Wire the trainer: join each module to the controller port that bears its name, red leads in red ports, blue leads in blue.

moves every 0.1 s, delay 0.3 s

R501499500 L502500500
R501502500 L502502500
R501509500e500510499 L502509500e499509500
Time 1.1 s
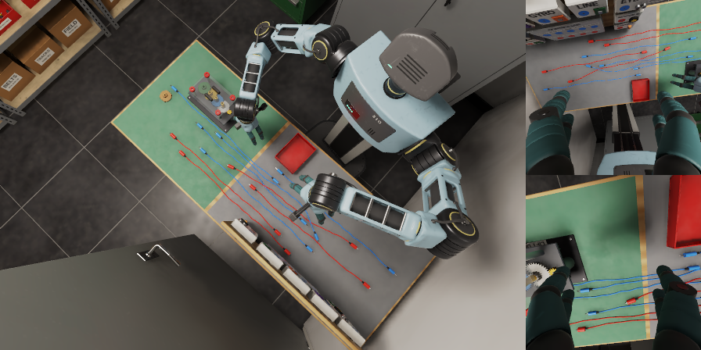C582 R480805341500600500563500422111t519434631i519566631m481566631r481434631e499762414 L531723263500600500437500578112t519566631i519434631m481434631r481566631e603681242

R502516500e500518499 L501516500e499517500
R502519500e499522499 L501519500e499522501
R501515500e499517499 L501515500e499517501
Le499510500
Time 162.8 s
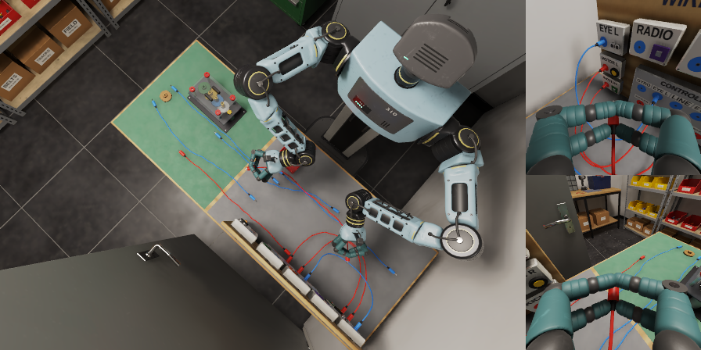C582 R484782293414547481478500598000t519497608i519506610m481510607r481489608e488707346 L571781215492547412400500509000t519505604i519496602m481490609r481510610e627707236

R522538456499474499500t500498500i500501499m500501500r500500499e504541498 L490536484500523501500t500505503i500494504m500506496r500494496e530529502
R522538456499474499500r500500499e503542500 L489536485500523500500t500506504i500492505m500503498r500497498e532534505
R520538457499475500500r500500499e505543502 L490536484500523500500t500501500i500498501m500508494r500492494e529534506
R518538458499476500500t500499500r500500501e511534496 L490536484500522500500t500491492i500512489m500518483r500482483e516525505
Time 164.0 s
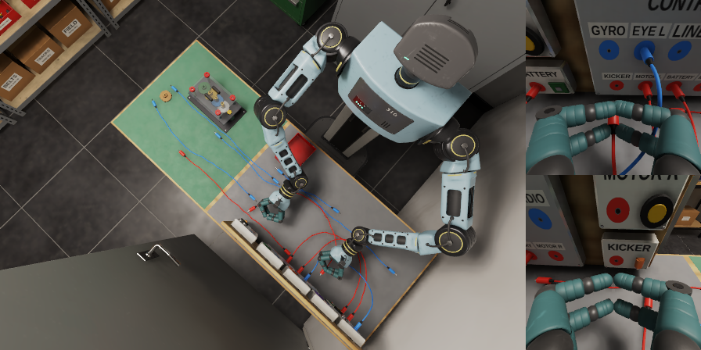C582 R498821250445547431421500562000t519492608i519508609m481508609r481493610e501740336 L556819198441547434425500567000t519506604i519496601m481490609r481510610e640735238

Rt500513487i500482478m500479474r500521473 Li500518483
Rt500509492i500486485m500483481r500517480 Lt500486488
Rt500506495i500490489m500487486r500513485 Lt500485487i500519482
Rt500503497i500493493m500491490r500510489
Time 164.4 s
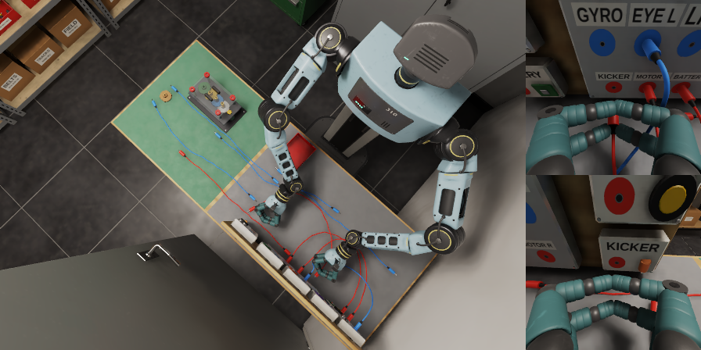C582 R495824246446547430421500561000t519494604i519503604m481505606r481496607e504744335 L552823195441547435426500567000t519505605i519497603m481490610r481510610e634738238

Rt500500499i500498496m500495494r500505493 Lt500485486i500519481
Rt500497501i500502500m500500498r500501497 Li500519480
Rt500495503i500506503m500504501r500496501 Lt500484485i500520480
Rt500495503i500506504m500504502r500496502
R499499502t500501500i500499499m500499498r500501498 L499498501
Rt500511492i500486488m500487488r500513488 Li500520479
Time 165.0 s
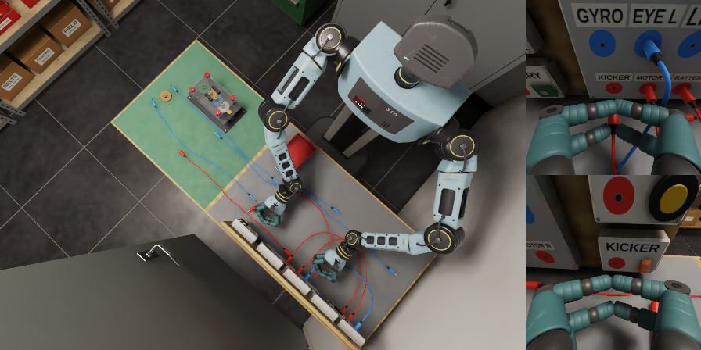C582 R495824246446547430421500561000t519491605i519505605m481507605r481494606e504744335 L552822195441547435426500567000t519505606i519497604m481490610r481510610e634738238

Rt500517485i500478476m500479477r500521476 Lt500484484
L500499502
Rt500510491i500486486m500485485r500515484 L500499502
Rt500507494i500490490m500489489r500511488
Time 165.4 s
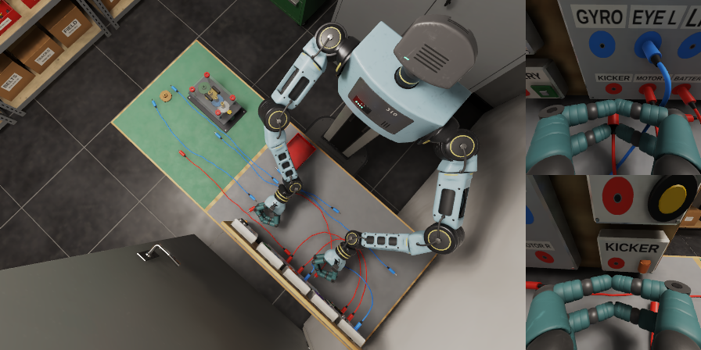C582 R494824246446547430421500561000t519493604i519503603m481506603r481495604e504744335 L551822195441547435426500567000t519505607i519497604m481490610r481510610e634738238

Rt500504496i500494494m500493493r500508492
R499499505500501500500t500501498i500497496m500496495r500505494
R497500511500504500500t500491502i500509502m500507501r500493501
R494502519500508500500t500480504i500523506m500521505r500478505
R491504527500512500500t500478504i500526506m500525506r500474506
R489505532500514500500t500486502i500519504m500518504r500481504
R488505534500515500500t500495501i500508502m500508502r500491502
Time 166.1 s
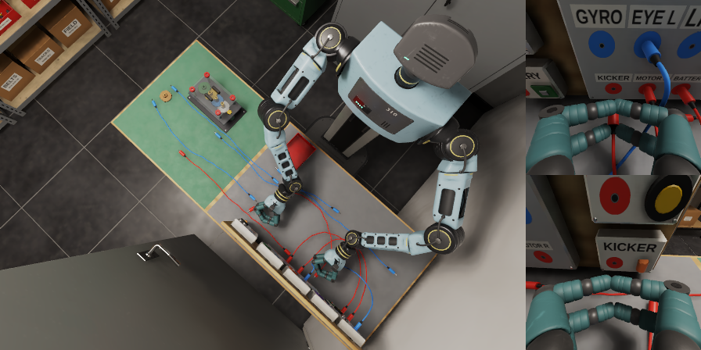C582 R494824247445547431422500562000t519491605i519505603m481507603r481494603e504744335 L551822195441547435426500567000t519505607i519497604m481490610r481510610e634738238

R490504529500513500500t500497501i500503501m500504501r500497501
R493503522500510500500t500498500m500503500r500498500
R496501514500506500500i500501500m500502500
R498500507t500499500m500501500r500499500
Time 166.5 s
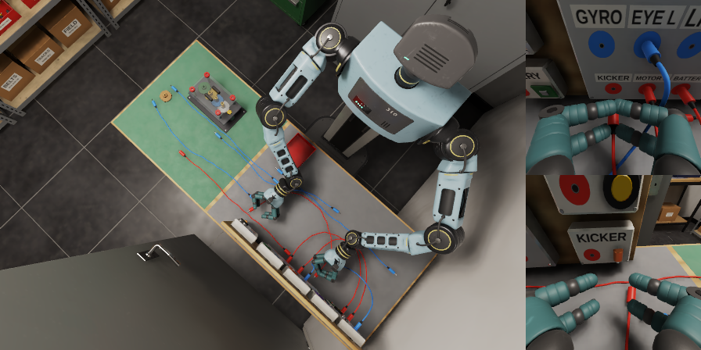C582 R490826257436547439432500573033t519475609i519525609m481524609r481475609e502745338 L551822195441547435426500567000t519505607i519497604m481490610r481510610e634738238

Rt500499500r500499500
hold
Ri500500499r500499500
Rt500500501i500500499m500501500r500500499
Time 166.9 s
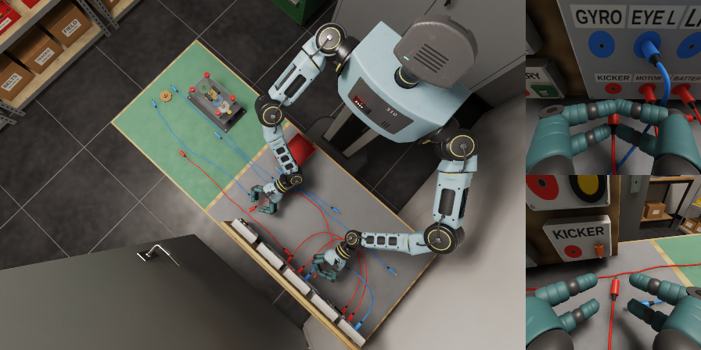C582 R488827263431547445438500579033t519475609i519525609m481525609r481475609e501746340 L551822195441547435426500567000t519505607i519497604m481490610r481510610e634738238

R501499501t500496503i500504503m500504503r500496503
R505498499499501499500t500485514i500517517m500517517r500483517
R510497497498502498500t500482521i500521522m500521522r500479522
R514497496496503497500
R516496495496503497500t500492508m500508508
R517496495496504497500t500497502
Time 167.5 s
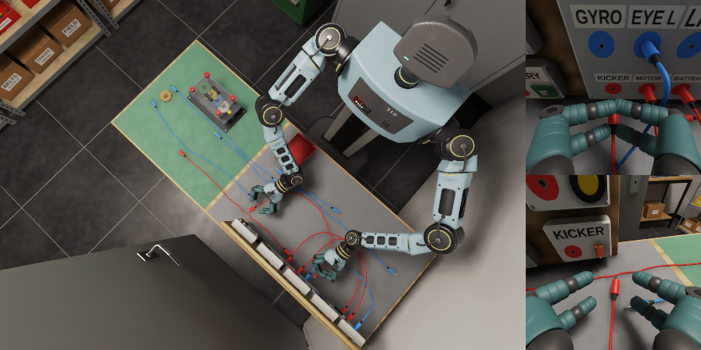C582 R489827262430547446439501579051t519466619i519534619m481534619r481466619e501746340 L551822195441547435426500567000t519505607i519497604m481490610r481510610e634738238

R518496494496504497500
R518496494495504497500
R517496494495503497500
R517496494495503497500
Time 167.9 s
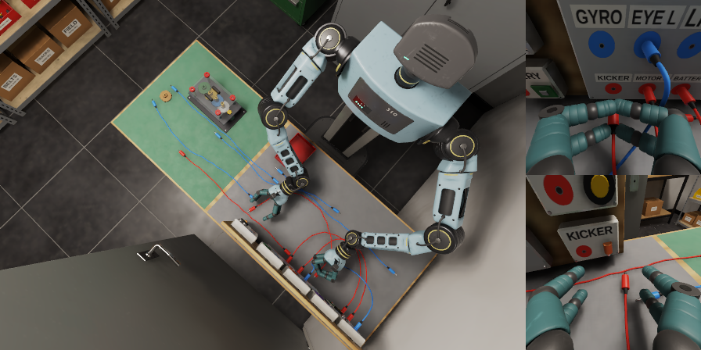C582 R494826260430547447442506581075t519454631i519546631m481546631r481454631e503747338 L551822195441547435426500567000t519505607i519497604m481490610r481510610e634738238

R516497495496503497500
R509501499496503498500
R500505503
R491510507
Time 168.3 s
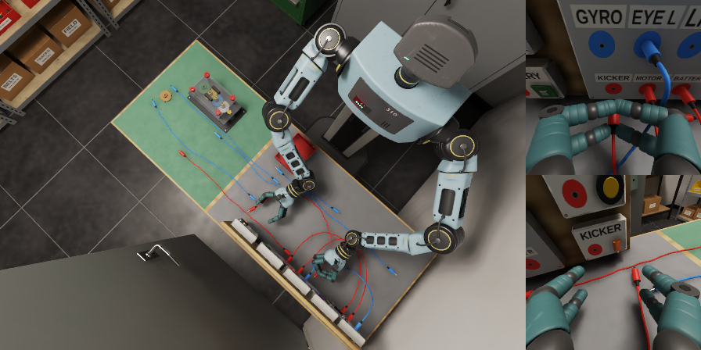C582 R500824258429547447446513583075t519454631i519546631m481546631r481454631e506749336 L551822195441547435426500567000t519505607i519497604m481490610r481510610e634738238

R487513509
R489514508
R494512505
R499509500500500499500
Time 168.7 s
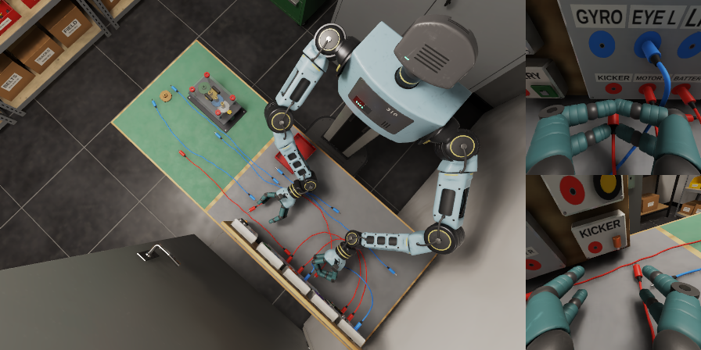C582 R500827258429546447448516584075t519454631i519546631m481546631r481454631e508751336 L551822195441547435426500567000t519505607i519497604m481490610r481510610e634738238

R502506495
R503503487
R505500480
R505500478
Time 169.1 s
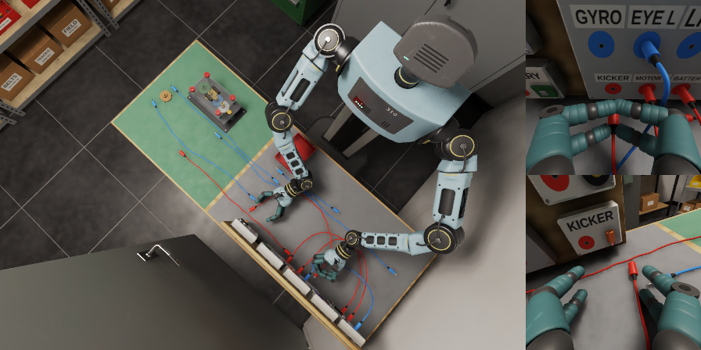C582 R498831259429547447448516584075t519454631i519546631m481546631r481454631e509753337 L551822195441547435426500567000t519505607i519497604m481490610r481510610e634738238

R504498481t500504497i500496496m500494497r500504496
R501494490500501500500t500513487i500486485m500486486r500513485
R498489500501502501500t500516482i500483482m500483483r500517482
R493487511505505503500t500513484i500487484m500486484r500514484
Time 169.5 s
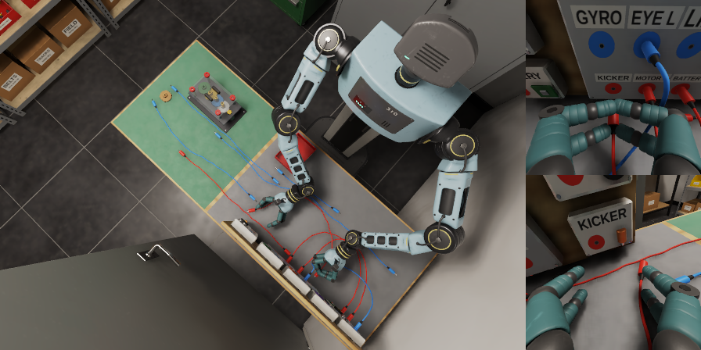C582 R499831253429547448448516584075t519454631i519546631m481548631r481454631e514754334 L552822195441547435426500567000t519505607i519497604m481490610r481510610e634738238

R489490519509509505500t500508490i500491489m500490489r500509489
R488494520511510506500t500502499i500498499m500497499r500502499
R489496517509509505500t500510495i500484492m500484492r500516492
R494497511506506503500t500502498i500498498m500498498r500502498
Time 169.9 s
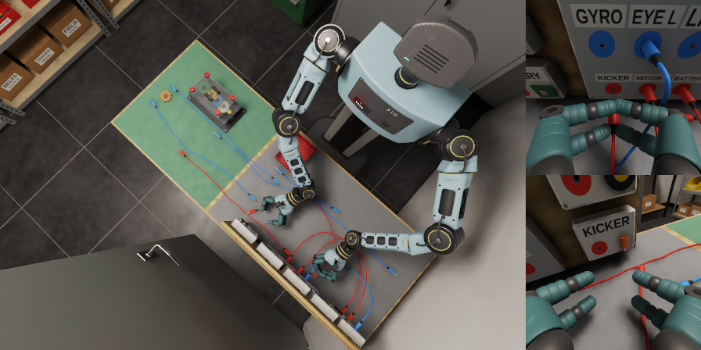C582 R498828253426547452451512586040t519472613i519529614m481530614r481471614e515753333 L551822195441547435426500567000t519505607i519497604m481490610r481510610e634738238

R497498507
Ri500505500m500504500r500495500
hold
hold
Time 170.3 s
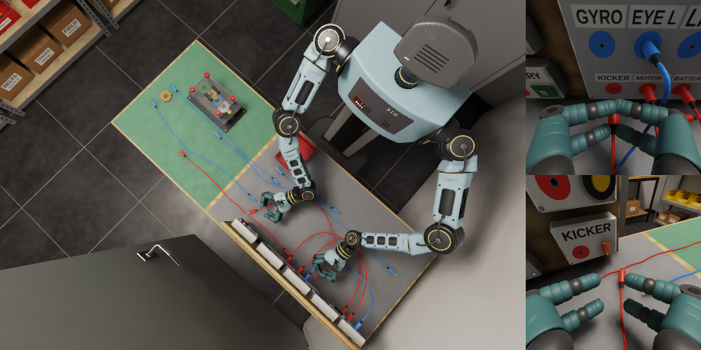C582 R495827258420547464459501591026t519478609i519520609m481521610r481479609e515753333 L551822195441547435426500567000t519505607i519497604m481490610r481510610e634738238

hold
R493503500t500505500i500495500m500494499r500505500
R486506499
R480509499500499501500t500505500i500495500r500505500
R478510499t500505500i500495500m500496500r500505500
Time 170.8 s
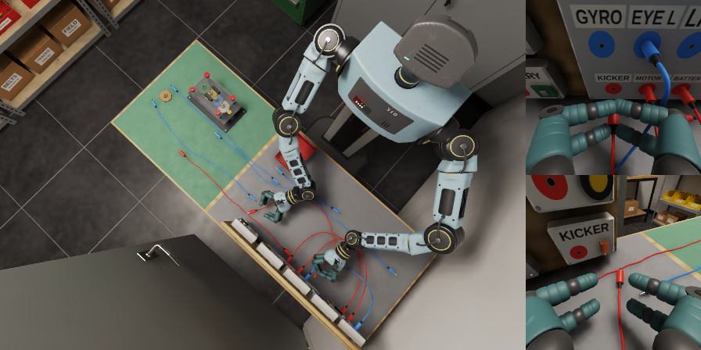C582 R495827258419547465460500592032t519476609i519524609m481524610r481476609e515753333 L551822195441547435426500567000t519505607i519497604m481490610r481510610e634738238

R478511499t500503498i500496498m500496498r500504498
R480510499499499500500t500508494i500488492m500488492r500512492
R485510500t500503499i500496498m500496498r500504498
R492511501t500506497i500491495m500492495r500509495
